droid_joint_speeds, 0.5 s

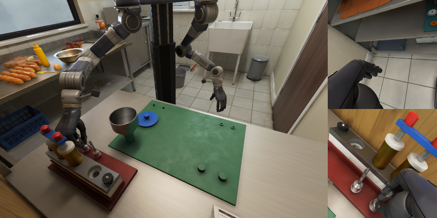R joints 80 59 -80 79 47 -53 28, 536 -488 883, 11 9 -99, 89 -44 6, 0, tips 15 39 123, 16 54 124, 7 45 63, -11 43 56, -22 42 51. L joints 17 -34 14 101 26 -48 -42, 216 285 653, -21 0 -98, -98 0 21, 96, tips 15 12 123, 21 -106 124, 4 -106 125, -13 -107 122, -28 -104 102. Torso joints 591. Base. Camera 963 -253 1321, -76 16 -63, 25 97 -6

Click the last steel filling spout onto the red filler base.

[-0.02, -0.04, -0.01, -0.07, -0.02, 0.06, -0.03, 1.00, 0.000, 0.000, 0.000, 0.000, 0.000, 0.000, 0.000, 0.000, 0.000, 0.000, 0.000, 0.000, 0.000, 0.000, 0.000, 0.00, 0.00, -0.01, 0.01, -0.02, -0.01, 0.01, 0.00, 0.000, 0.000, 0.000, 0.000, 0.000, 0.000, 0.000, 0.000, 0.000, 0.000, 0.000, 0.000, 0.000, 0.000, 0.000, -0.002, 0.000, 0.000, -0.002]
